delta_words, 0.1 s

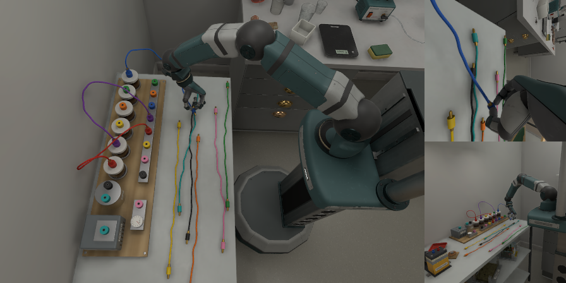R -24 916 582, -8 80 -60, 87 35 35, 2, tips 17 34 106, 18 58 107, 7 45 62. Base. Camera 994, 5 90 44, 100 -6 0

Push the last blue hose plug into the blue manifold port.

R left 24 up 48 away 4 tipaway 4 ccw 6 tipleft 13 close 2t501508496i501493497m500500500 B500500500
